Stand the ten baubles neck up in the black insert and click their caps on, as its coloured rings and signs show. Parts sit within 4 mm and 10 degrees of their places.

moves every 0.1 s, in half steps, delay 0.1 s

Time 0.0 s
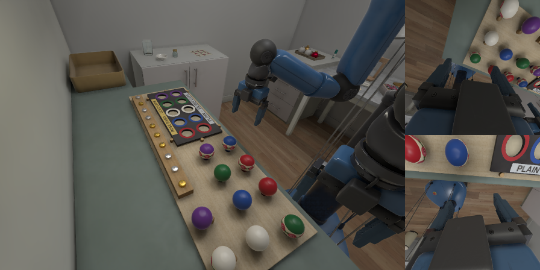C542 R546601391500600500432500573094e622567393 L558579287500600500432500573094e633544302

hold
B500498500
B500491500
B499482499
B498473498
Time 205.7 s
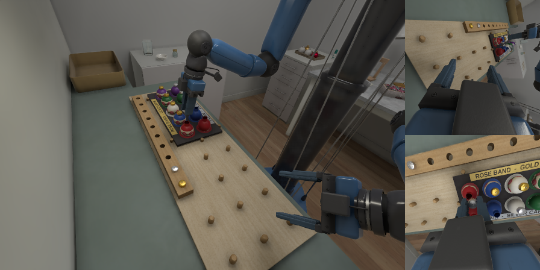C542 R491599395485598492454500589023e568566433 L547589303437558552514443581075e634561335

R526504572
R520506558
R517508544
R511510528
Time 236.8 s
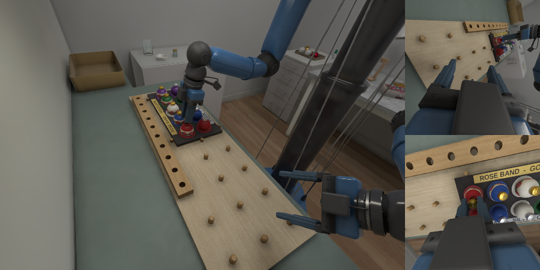C542 R490606389485599492453500588023e567565432 L547589303437558552514443581075e634561335

R500514500
R500512502
R500508500
R500502500
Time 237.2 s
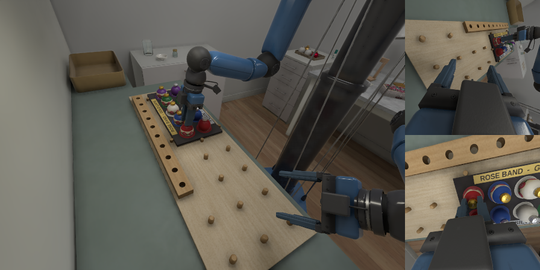C542 R490609389485598492453500588023e568565432 L547589303437558552514443581075e634561335

hold
hold
hold
R500502500
R500504500500500500510
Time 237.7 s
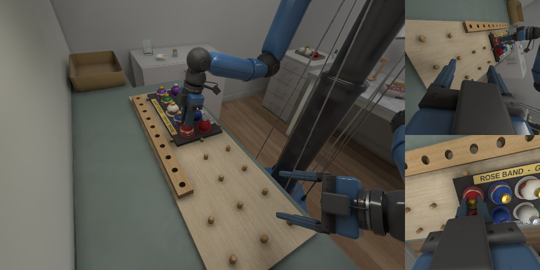C542 R490610389485598492453500588023e568565432 L547589303437558552514443581075e634561335

R500504500500500500508
hold
hold
R500496500
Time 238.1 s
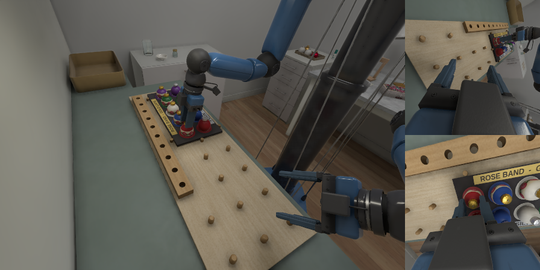C542 R490610389485598492453500588031e568565432 L547589303437558552514443581075e634561335

R492488497
R485480493
R489486494
hold
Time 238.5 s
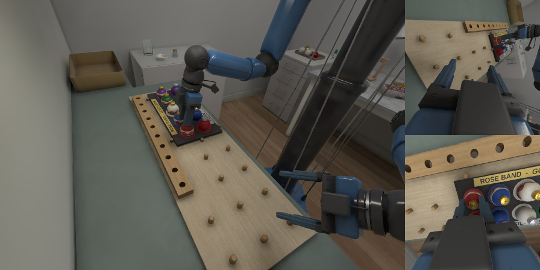C542 R488607388484598492453500588031e566565431 L547589303437558552514443581075e634561335

hold
R500498500500500500483
hold
hold
hold
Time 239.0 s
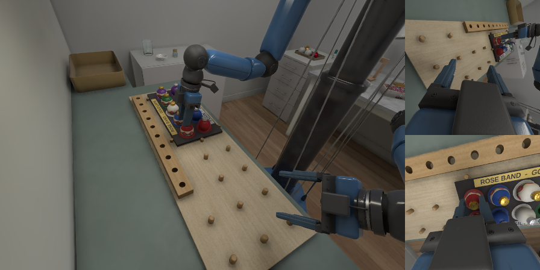C542 R488607387485599492453500588026e565565431 L547589303437558552514443581075e634561335

R500502500
R500506500
R500512500
R500516500
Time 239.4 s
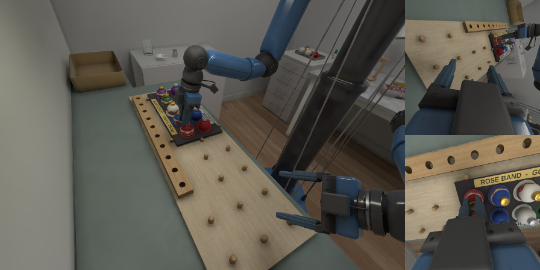C542 R488608387485598492453500588014e565565431 L547589303437558552514443581075e634561335

R502524502
R502526502
R502528502
R500530502
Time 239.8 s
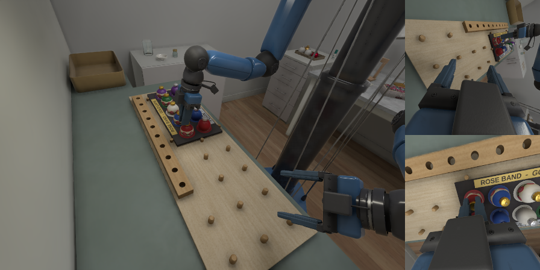C542 R488608387484598492453500588014e565565431 L548588303437558552514443581075e634561335

R500526502
R502518502
R504508503
R502500502
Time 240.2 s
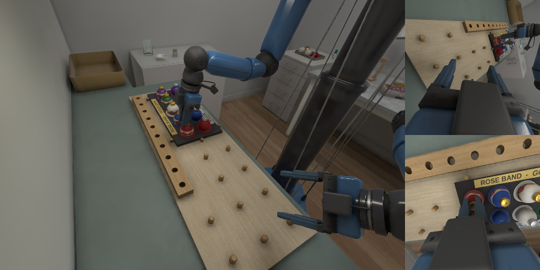C542 R488608387484598492453500588014e565565431 L547589303437558552514443581075e634561335

R500496500500500500517
R500496500
hold
hold
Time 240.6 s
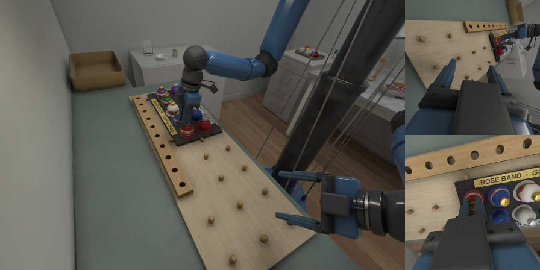C542 R488608387485599492453500588014e565565431 L547589303437558552514443581075e634561335

hold
hold
R500502500
R509510506
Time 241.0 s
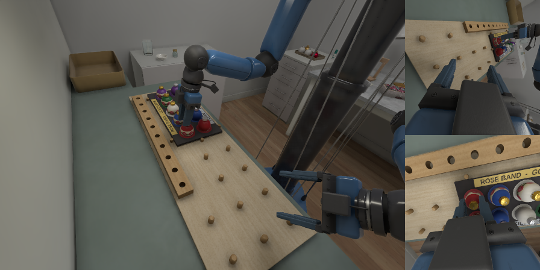C542 R488608387485598492453500588031e565565431 L547589303437558552514443581075e634561335

R517516509
R513512506
hold
R500502500
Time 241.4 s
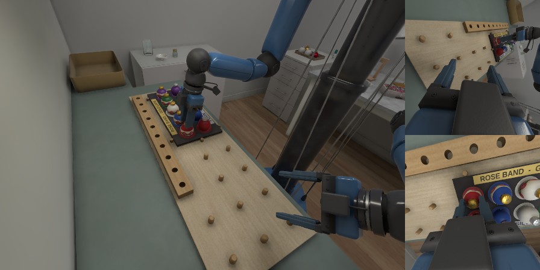C542 R490610389485598492453500588031e568565432 L547589303437558552514443581075e634561335

R498502500500500500469
hold
hold
hold
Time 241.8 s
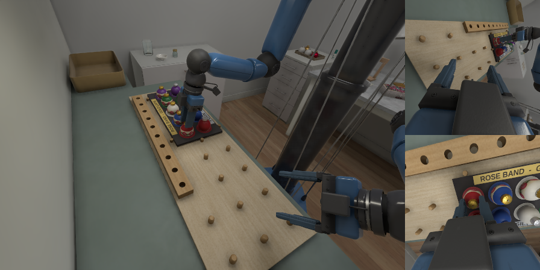C542 R490611389485598492453500588031e568565432 L547589303437558552514443581075e634561335

hold
hold
hold
R500496500
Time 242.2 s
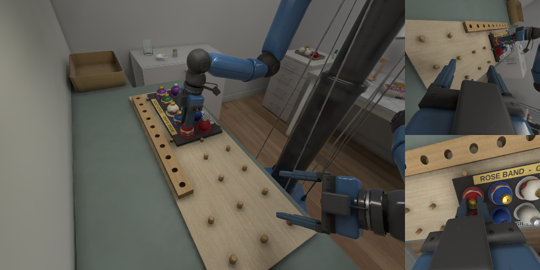C542 R490610389484598492453500588023e568565432 L547589303437558552514443581075e634561335

R502490500
R502486500
R500486500
R500490500
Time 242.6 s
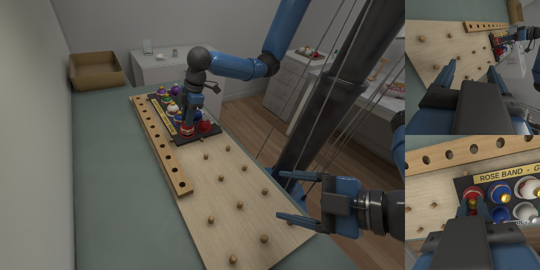C542 R490608389484598492453500588023e568565432 L547589303437558552514443581075e634561335

hold
hold
R502510500
R502518502
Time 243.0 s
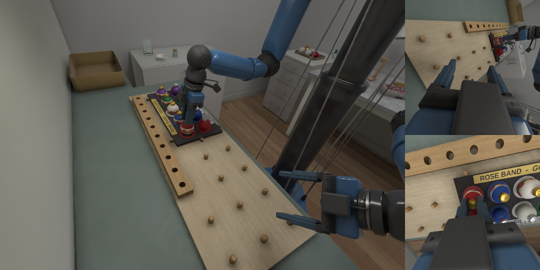C542 R490608389484598492453500588023e568565432 L547589303437558552514443581075e634561335

R502514502
R502506500500500500519
hold
hold
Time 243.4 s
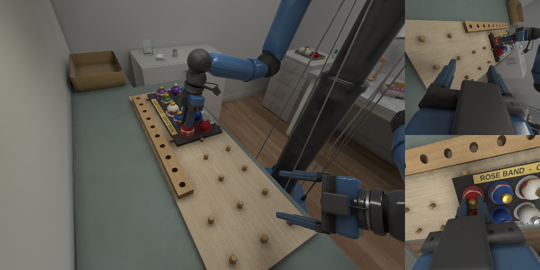C542 R491611389485598492453500588023e568565432 L547589303437558552514443581075e634561335

hold
hold
hold
R500498502
R500488502
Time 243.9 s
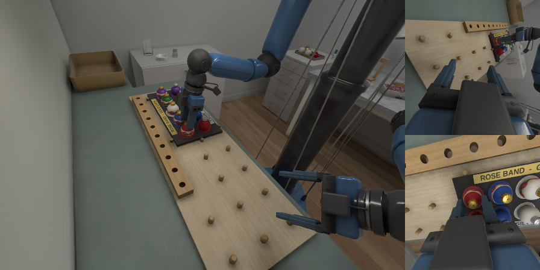C542 R491611389485598492453500588042e568565432 L547589303437558552514443581075e634561335

R500476500
R500460498498500502500
R498446498497500504500
R498434500497500508500
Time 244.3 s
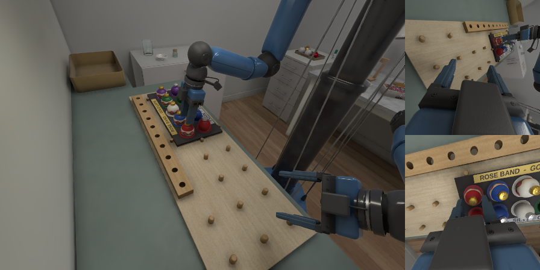C542 R490604389484598491453500588042e568565432 L547589303437558552514443581075e634561335

R498428500494500511500
R498434500494500511500
R498444500494500509500
R498460498497500508500
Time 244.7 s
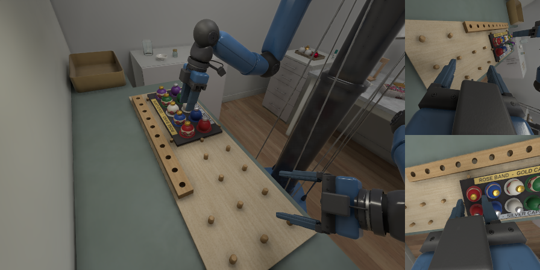C542 R490589389476596487453500588042e568565432 L547589303437558552514443581075e634561335

R498474500497500506500
R498486500
hold
hold
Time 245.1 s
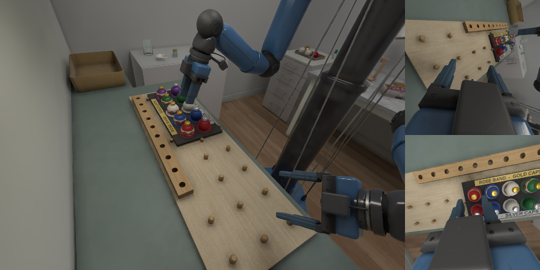C542 R490584388473595485453500588042e567565432 L547589303437558552514443581075e634561335

hold
hold
hold
hold
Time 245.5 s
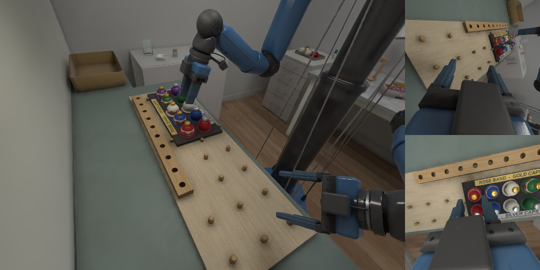C542 R490584388473595485453500588042e567565432 L547589303437558552514443581075e634561335

hold
hold
hold
hold
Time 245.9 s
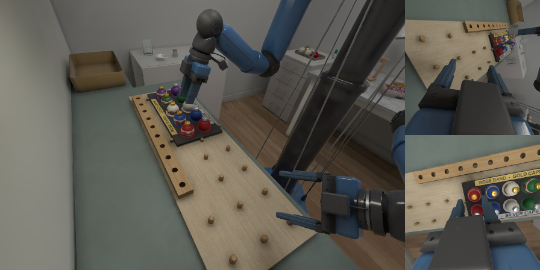C542 R490584388473595485453500588042e567565432 L547589303437558552514443581075e634561335

done
